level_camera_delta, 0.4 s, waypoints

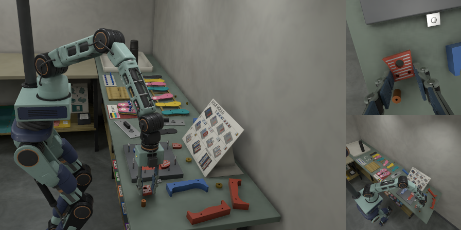R -38 787 1031, -1 100 -1, 94 1 35, 38. Base. Camera 1559, 3 41 91, 100 -8 0

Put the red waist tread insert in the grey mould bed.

R501435515500517500489 B500500500
